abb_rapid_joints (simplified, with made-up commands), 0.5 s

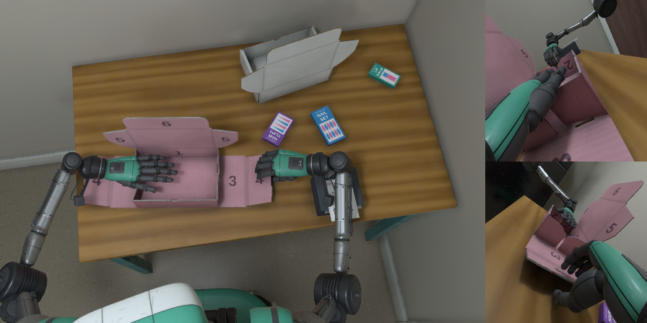R joints 31 34 -6 73 98 -91 -83, 500 -240 829, 5 46 -88, 12 88 47, 37, tips 15 21 124, 21 73 125, 4 72 125, -12 73 122, -28 75 109. L joints 46 35 -43 69 115 -75 -81, 498 106 806, -12 -46 -88, -3 89 -46, 29, tips 55 -104 74, 27 -143 97, 5 -153 102, -18 -145 97, -40 -123 85. Torso joints 238. Base. Camera 127 -153 2111, 31 -1 -95, -5 -100 0
T_ROB_R: MoveAbsJ [30.5,33.7,-5.6,73.3,98.1,-90.7,-82.7], v10, fine, tool0;
T_ROB_R: g_MoveTo 36.6;
T_ROB_R: Set_thumb [15.1,21.0,124.2];
T_ROB_R: Set_index [21.1,72.7,125.5];
T_ROB_R: Set_middle [4.2,72.4,125.3];
T_ROB_R: Set_ring [-12.3,73.4,122.0];
T_ROB_R: Set_little [-27.5,75.4,109.1];
T_ROB_L: MoveAbsJ [46.1,35.2,-43.2,69.5,114.9,-75.3,-81.1], v10, fine, tool0;
T_ROB_L: g_MoveTo 29.2;
T_ROB_L: Set_thumb [55.1,-104.1,74.1];
T_ROB_L: Set_index [26.8,-143.5,96.9];
T_ROB_L: Set_middle [4.7,-153.2,101.5];
T_ROB_L: Set_ring [-17.6,-145.1,97.2];
T_ROB_L: Set_little [-40.3,-122.5,84.9];
Set_torso [237.9];
Set_base [0.0,0.0,0.0];

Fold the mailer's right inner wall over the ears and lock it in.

T_ROB_R: MoveAbsJ [31.2,32.1,-7.0,80.4,96.6,-88.4,-75.0], v100, fine, tool0;
T_ROB_R: g_MoveTo 36.5;
T_ROB_R: Set_thumb [14.8,20.7,124.3];
T_ROB_R: Set_index [21.1,72.8,125.5];
T_ROB_R: Set_ring [-12.3,74.0,122.0];
T_ROB_R: Set_little [-27.6,75.6,109.1];
T_ROB_L: MoveAbsJ [45.9,33.7,-43.7,66.0,115.0,-76.2,-82.8], v30, fine, tool0;
T_ROB_L: g_MoveTo 30.2;
T_ROB_L: Set_thumb [54.5,-103.0,76.3];
T_ROB_L: Set_index [26.8,-143.3,97.1];
T_ROB_L: Set_middle [4.8,-153.2,101.5];
T_ROB_L: Set_little [-40.3,-122.4,85.4];
Set_torso [237.1];
